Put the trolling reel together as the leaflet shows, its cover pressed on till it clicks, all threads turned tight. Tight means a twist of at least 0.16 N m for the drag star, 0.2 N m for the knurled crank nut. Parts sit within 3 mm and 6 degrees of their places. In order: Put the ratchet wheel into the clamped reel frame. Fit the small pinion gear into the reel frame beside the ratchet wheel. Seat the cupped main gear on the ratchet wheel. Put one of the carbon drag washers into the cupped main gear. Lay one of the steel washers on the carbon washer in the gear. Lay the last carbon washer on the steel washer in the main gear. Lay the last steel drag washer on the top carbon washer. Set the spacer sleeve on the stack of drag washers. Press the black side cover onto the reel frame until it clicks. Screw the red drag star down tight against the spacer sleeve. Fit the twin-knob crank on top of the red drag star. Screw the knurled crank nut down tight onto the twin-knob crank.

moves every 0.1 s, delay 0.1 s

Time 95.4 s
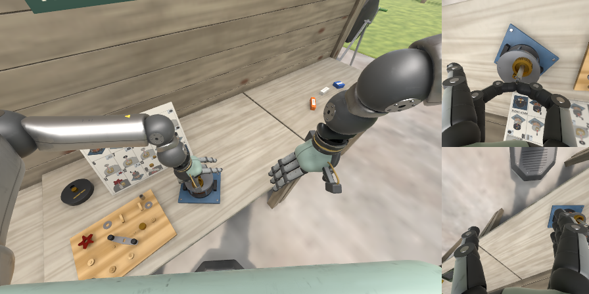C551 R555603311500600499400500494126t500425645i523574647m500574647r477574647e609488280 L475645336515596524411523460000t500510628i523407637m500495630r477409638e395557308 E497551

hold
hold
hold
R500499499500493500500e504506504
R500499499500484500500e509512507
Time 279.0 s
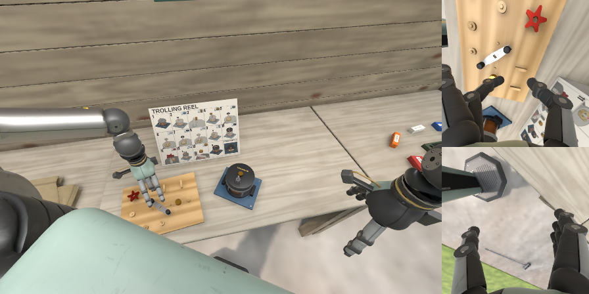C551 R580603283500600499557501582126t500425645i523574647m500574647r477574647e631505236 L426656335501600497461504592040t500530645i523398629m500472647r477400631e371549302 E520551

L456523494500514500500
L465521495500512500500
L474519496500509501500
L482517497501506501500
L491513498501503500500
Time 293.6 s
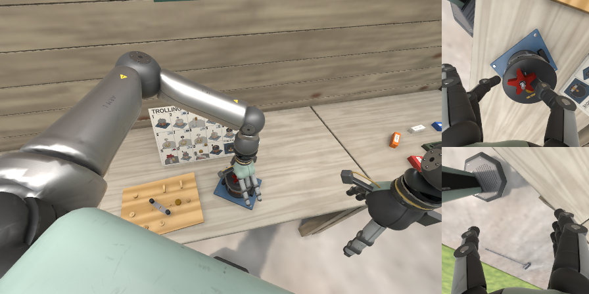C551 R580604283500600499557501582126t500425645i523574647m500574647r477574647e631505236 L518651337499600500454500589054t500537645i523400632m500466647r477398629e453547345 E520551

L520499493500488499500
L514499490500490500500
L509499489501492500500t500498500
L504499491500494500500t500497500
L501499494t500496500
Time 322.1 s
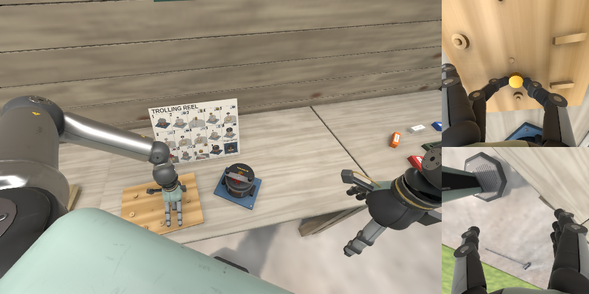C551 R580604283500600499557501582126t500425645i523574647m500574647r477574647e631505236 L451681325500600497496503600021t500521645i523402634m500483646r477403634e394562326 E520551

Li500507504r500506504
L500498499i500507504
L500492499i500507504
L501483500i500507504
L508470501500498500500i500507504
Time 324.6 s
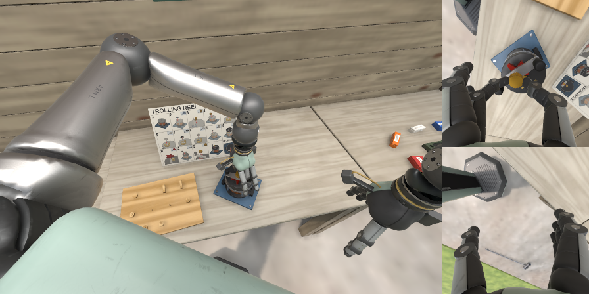C551 R580604283500600499557501582126t500425645i523574647m500574647r477574647e631505235 L516641338500600499453501588020t500520645i523422645m500483646r477416643e450538344 E520551

hold
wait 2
L498498499
hold
L498499500
hold
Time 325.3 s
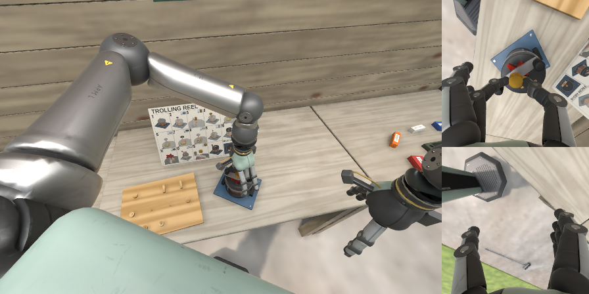C551 R580604283499600499557501582126t500425645i523574647m500574647r477574647e630505235 L516641338500600500453501588020t500520645i523422645m500483646r477416643e449538344 E520551

hold
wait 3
L499500499499500501500
L499501500498500501500
L499502500498500501500
L499502500
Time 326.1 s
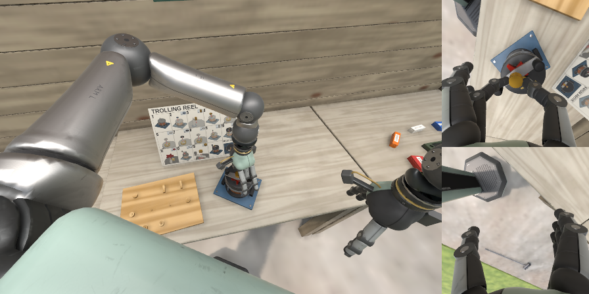C551 R580604283500600499557501582126t500425645i523574647m500574647r477574647e630505236 L516641339499600498453502588020t500520645i523422645m500483646r477416643e450538344 E520551

L499502500
L498503499
L498503498
L499503499
L499502499
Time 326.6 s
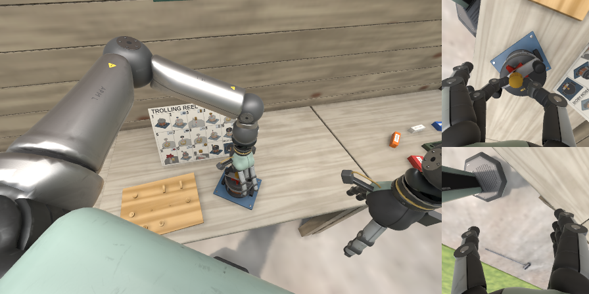C551 R580604283500600499557501582126t500425645i523574647m500574647r477574647e630505235 L515643339499600497453502588020t500520645i523422645m500483646r477416643e450540344 E520551

L499502499
L499502499
hold
L498500499
L498500499
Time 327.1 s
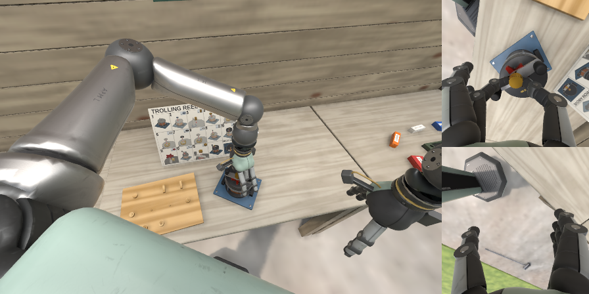C551 R580604283499600499557501582126t500425645i523574647m500574647r477574647e630505235 L515644339499600497453502588020t500520645i523422645m500483646r477416643e451541344 E520551

hold
hold
L499500499500514500500
L499500499500530499500
L498500499500543499500e508489498
L498500499500553500500
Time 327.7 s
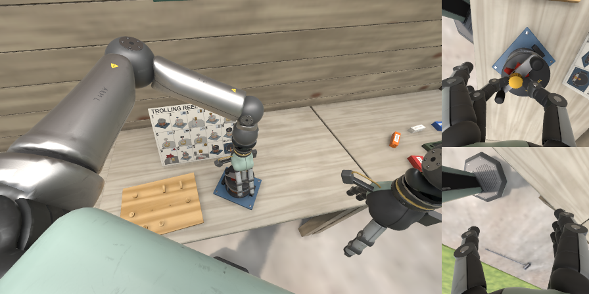C551 R580604283499600499557501582126t500425645i523574647m500574647r477574647e630505235 L516645339499600497480503598020t500520644i523422645m500483646r477416643e451540344 E520551

L498500499500557500500
L498500499500557500500
L498500499500558500500e509486497
L498500499500557499500
L498500499500547499500
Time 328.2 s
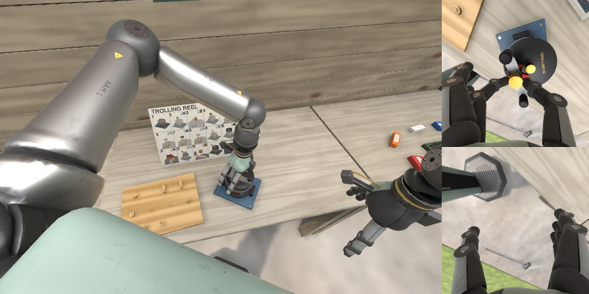C551 R580604283499600499557501582126t500425645i523574647m500574647r477574647e630505236 L515645339497600499576503565020t500520644i523422645m500483646r477416643e456532343 E520551

L497500499500536499500t500493498m500508498r500496498e505490497
L491500495500510499500t500498499m500503499r500499499
L486499491499488498500t500501500m500499500r500501500
L487500487499477498500r500501501
L491500484500475500500t500496499m500496501r500503502
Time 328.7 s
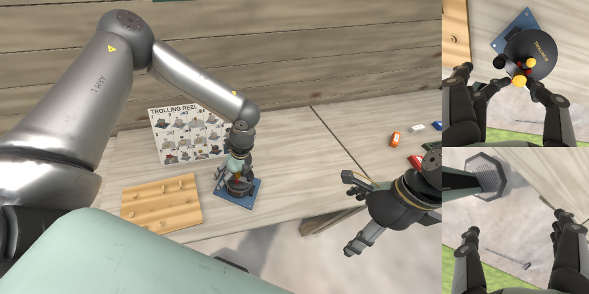C551 R579604283499600499557501582126t500425645i523574647m500574647r477574647e630505235 L513644337500600500591500542027t500528646i523422645m500484645r477416643e454528342 E520551

L493500480500475501500
L492501479499475501500t500492498i500495498m500495500r500497499
L489501483499474501500t500492497i500489495m500493500r500491494
L487500490500474501500t500493497i500486492r500488492
L489500497500475500500i500486492r500492494e493503501
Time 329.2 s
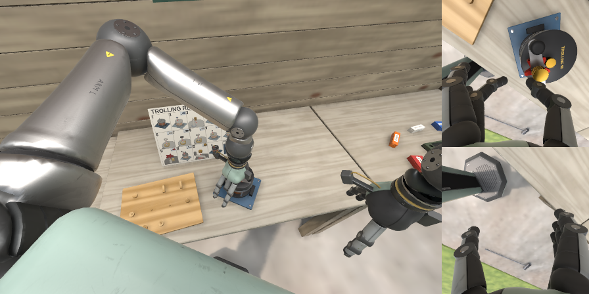C551 R579604283499600500557501582126t500425645i523574647m500574647r477574647e630505236 L511645328499600500563501578032t500527645i523415642m500477646r477413641e451532344 E520551

L491500501500476500500t500501500i500487491r500489491
L492499508500485500500t500502501i500489492m500499500r500492493
L493499513r500491493
L497499517
L502500517i500498498
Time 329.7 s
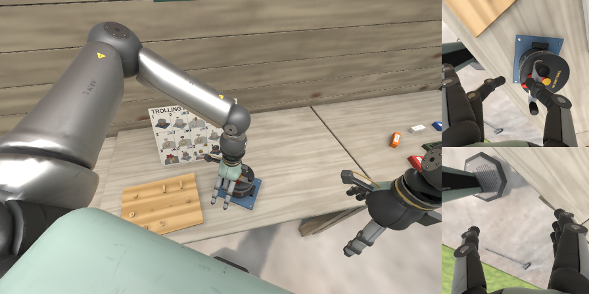C551 R580604283499600499557501582126t500425645i523574647m500574647r477574647e630505236 L507645332499600499540501592035t500527644i523399631m500475646r477399631e447533344 E520551

L509500512r500499499
L513500507i500499499
L513499498i500497497
L512499491
L510499488
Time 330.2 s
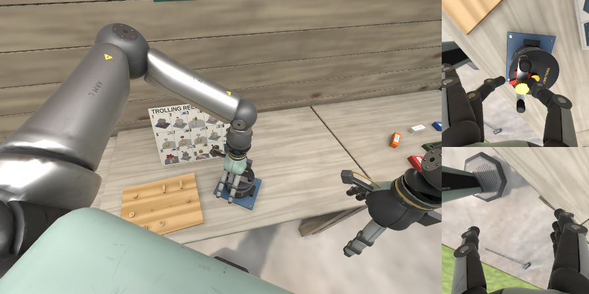C551 R580604283500600499557501582126t500425645i523574647m500574647r477574647e631505235 L512645336499600500540501592038t500530645i523400631m500475646r477397629e450534343 E520551

L507499487
L505500486t500493499
L502500485t500490499
L498500484t500488498
L494500484t500486498
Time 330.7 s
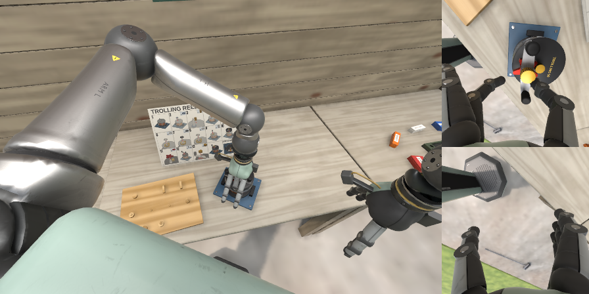C551 R579604283499600499557501582126t500425645i523574647m500574647r477574647e630505235 L516645332500600500540500592044t500536646i523400631m500475646r477397629e454534343 E520551

L487500485t500485497
L481500488t500487497
L480500496t500493498e487496501
L482500504t500502501
L486500510t500506501
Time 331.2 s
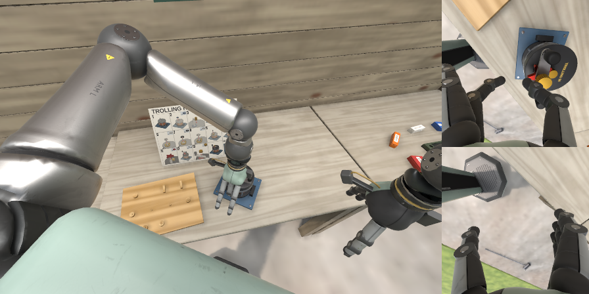C551 R580604283500600499557501582126t500425645i523574647m500574647r477574647e631505236 L510645327500600500540500592029t500521643i523400631m500475646r477397629e451534344 E520551

L490500515
L497499517t500504501
L503499516
L509499512
L513500507
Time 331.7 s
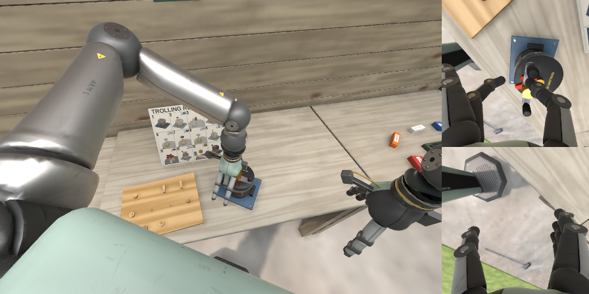C551 R580604283500600499557501582126t500425645i523574647m500574647r477574647e631505236 L508645335499600499540501592035t500527645i523400631m500475646r477397629e446534344 E520551

L514500499
L512499492
L507499490
hold
Lt500494499
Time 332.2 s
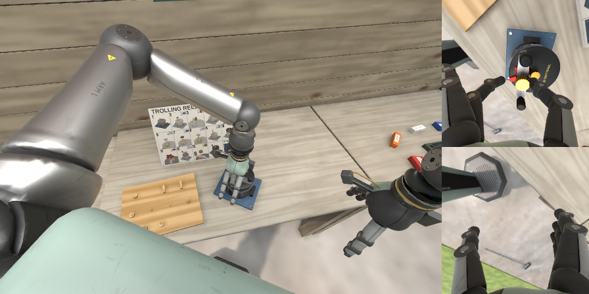C551 R580604283500600499557501582126t500425645i523574647m500574647r477574647e630505235 L513645335499600500540500592041t500533646i523400631m500475646r477397629e452534343 E520551

Lt500492498
Lt500491498
L500500494t500490498
L502500491t500489498
L504499488t500488497
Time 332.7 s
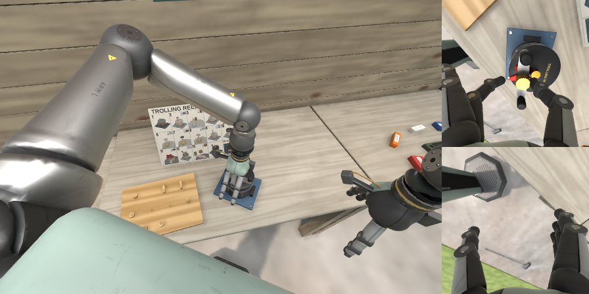C551 R580604283500600499557501582126t500425645i523574647m500574647r477574647e631505235 L514645335500600500540500592041t500533646i523400631m500475646r477397629e452534343 E520551

L503499485t500487497
L500500484t500485497
L496500483t500484496
L490500483t500483496
L484500486
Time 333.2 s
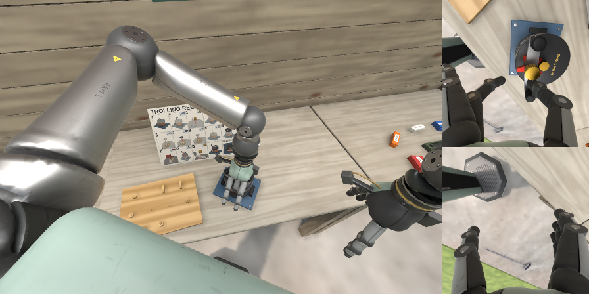C551 R579604283499600499557501582126t500425645i523574647m500574647r477574647e630505235 L516645329500600500541500591035t500527644i523400631m500475646r477397629e454535343 E520551

L482500493t500495499e492498500
L482500499t500506502
L484500506t500509503
L488499512
L492499515t500505501
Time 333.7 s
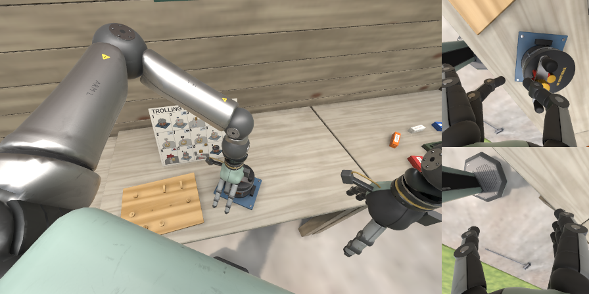C551 R580604283500600499557501582126t500425645i523574647m500574647r477574647e631505236 L508645329500600499540501592032t500524644i523399631m500475646r477397629e449534344 E520551

L498499517
L505500515t500502500
L512500511
L514500504
L513499495
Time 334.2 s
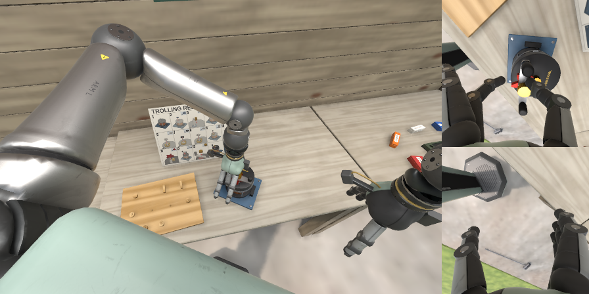C551 R580604283500600499557501582126t500425645i523574647m500574647r477574647e631505236 L510645337499600499540501592035t500527645i523399631m500475646r477397629e448534344 E520551

L511499489
L509499487
L506500486t500494499
L504500486t500491499
L501500485t500489498
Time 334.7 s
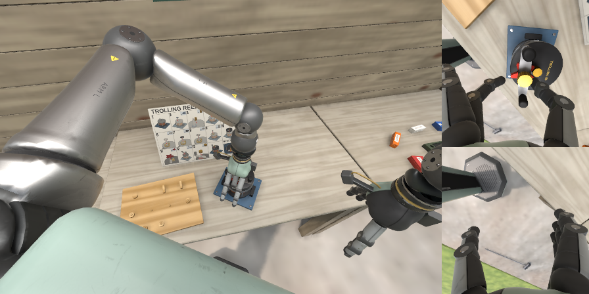C551 R580604283500600499557501582126t500425645i523574647m500574647r477574647e630505235 L515645334500600500540500592044t500536646i523399631m500475646r477397629e453535343 E520551

L497500483t500487498
L491500483t500486498
L485500486t500485497e496497500
L480500491e489497501
L479500498t500496499e486499501
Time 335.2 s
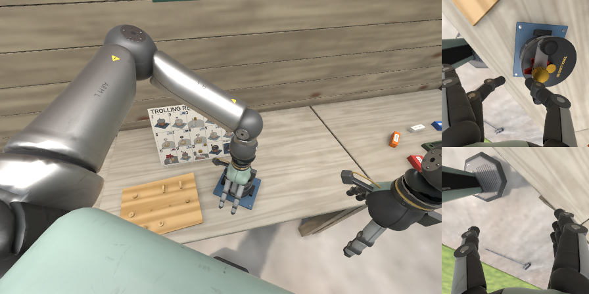C551 R579604283499600500557501582126t500425645i523574647m500574647r477574647e630505236 L513645328499600500541500591032t500524644i523399631m500475646r477397629e453535344 E520551

L482500506t500503501
L487499513t500506501
L493499516
L500499517t500504501
L506500515
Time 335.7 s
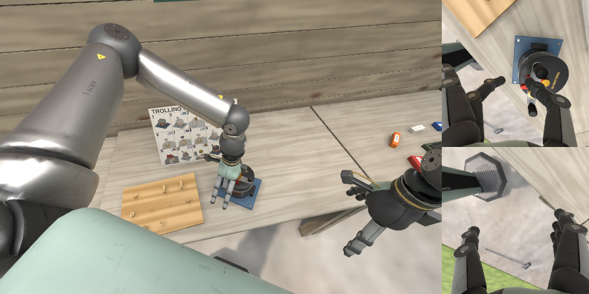C551 R580604283500600499557501582126t500425645i523574647m500574647r477574647e631505236 L507646333500600499540501592034t500526644i523399631m500475646r477397629e446534344 E520551

L511500510
L514499504
L513499495
L510499490
Lt500497499
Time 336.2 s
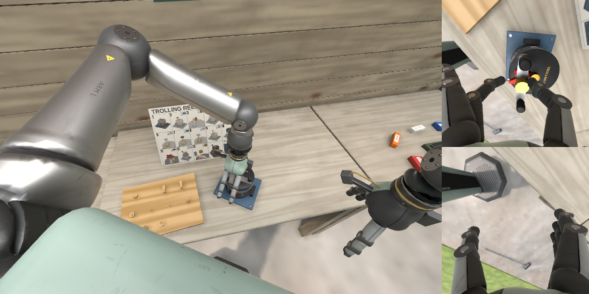C551 R580604283500600499557501582126t500425645i523574647m500574647r477574647e631505235 L513646336499600500540500592039t500531646i523399631m500475646r477397629e451535343 E520551

hold
Lt500493498
Lt500491498
Lt500490498
L501500493t500489498
L503500490t500488498
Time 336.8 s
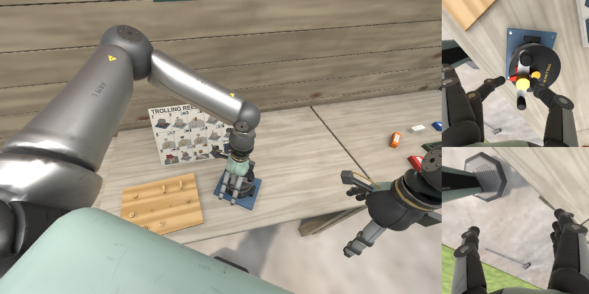C551 R580604283500600499557501582126t500425645i523574647m500574647r477574647e631505235 L514645335500600500540500592041t500533646i523399631m500475646r477397629e452535343 E520551

L504499487t500487497
L502499484t500486497
L498500483t500484497
L494500483t500483496
L487500484t500483496
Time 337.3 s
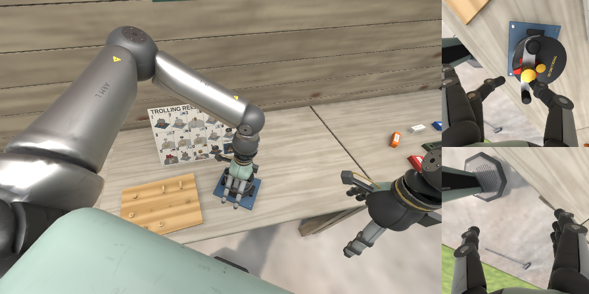C551 R579604283499600499557501582126t500425645i523574647m500574647r477574647e630505235 L516645331500600500540500591041t500533646i523399631m500475646r477397629e454535343 E520551

L483500488t500490497
L482500495t500501500
L483500502t500508502e488496500
L486499508t500509503
L489499514t500507502
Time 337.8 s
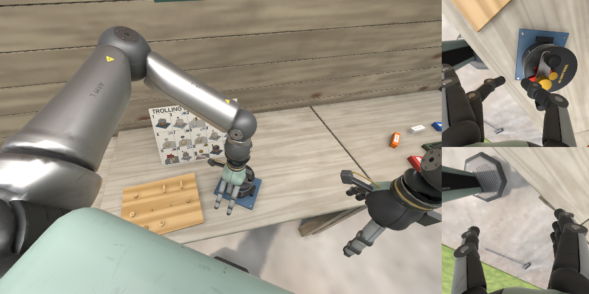C551 R580604283500600499557501582126t500425645i523574647m500574647r477574647e631505236 L510646328500600500540500592028t500520643i523399631m500475646r477397629e450535344 E520551

L495499517
L501499517
L508499513
L513500508t500501500
L514500501
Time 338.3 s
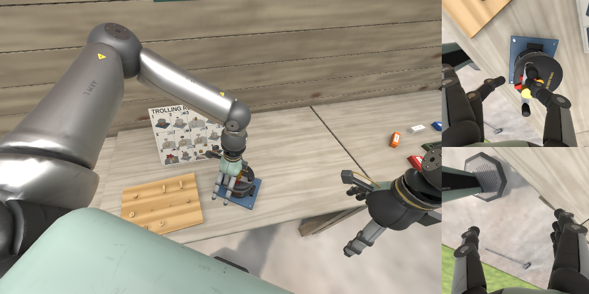C551 R580604283500600499557501582126t500425645i523574647m500574647r477574647e631505236 L509645336500600499540501592035t500527645i523399630m500475646r477397629e447534344 E520551

L513499493
L511499488
L508499486
L505499486t500494499
L502500485t500491499
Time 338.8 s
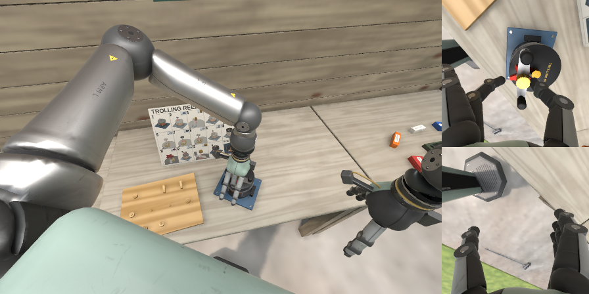C551 R580604283500600499557501582126t500425645i523574647m500574647r477574647e631505235 L515645334500600500540500592042t500534646i523399630m500475646r477397629e453534343 E520551

L499500484t500489498
L495500483t500487498
L488500485t500486498
L482500487t500486497
L479500495t500490498
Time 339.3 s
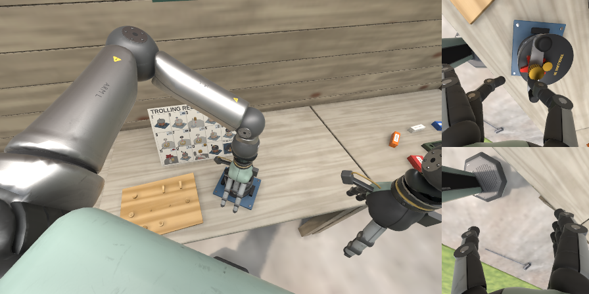C551 R579604283499600500557501582126t500425645i523574647m500574647r477574647e630505235 L515645328500600500541500591037t500529645i523399630m500475646r477397629e453535344 E520551

L480500502t500497499
L484500508t500504501e487497500
L489500513t500506501
L496499516t500506501
L502499517
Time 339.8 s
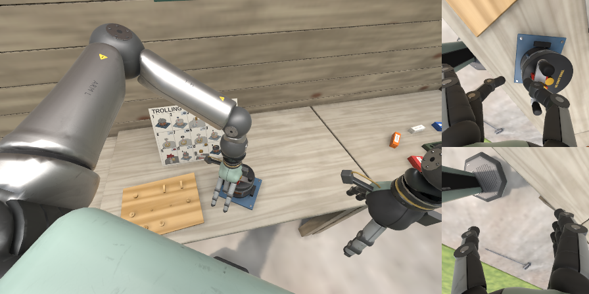C551 R580604283500600499557501582126t500425645i523574647m500574647r477574647e631505236 L507645330500600499540501591032t500524644i523399630m500475646r477397629e447534344 E520551

L508499514
L513500508
L514500500
L512499492
L509499490
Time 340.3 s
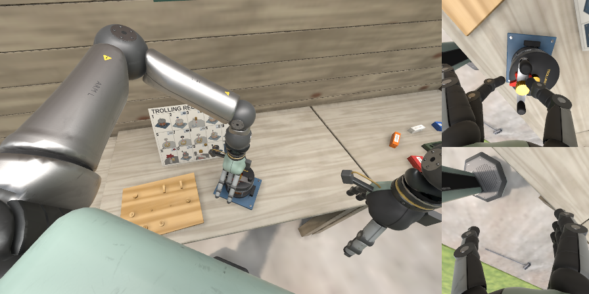C551 R580604283500600499557501582126t500425645i523574647m500574647r477574647e631505235 L511645337499600500540501592036t500528645i523399630m500475646r477397629e450534344 E520551

hold
Lt500494500
Lt500492499
Lt500491499
Lt500489498
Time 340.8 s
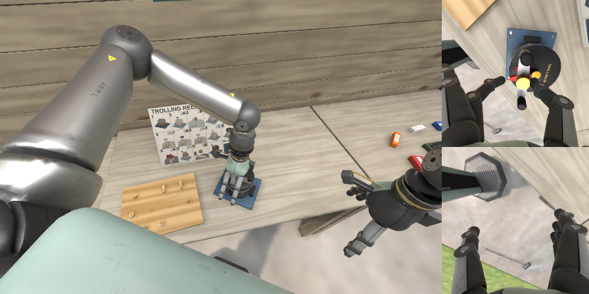C551 R580604283500600499557501582126t500425645i523574647m500574647r477574647e630505235 L514645335499600500540500592042t500534646i523399630m500475646r477397629e452535343 E520551

L501500495t500488498
L505500493t500487498
L507499489t500487498
L506499485t500487497
L501500482t500487497
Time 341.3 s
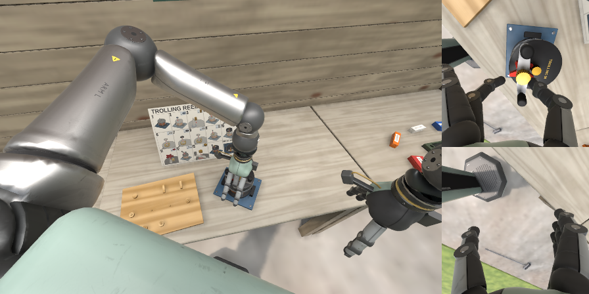C551 R580604283499600499557501582126t500425645i523574647m500574647r477574647e630505235 L516645334500600500540500592039t500531646i523398630m500475646r477397629e454535343 E520551

L495500481t500487497
L490500483
L485499487t500495499e495498500
L482499493t500505501
L482500500t500508502
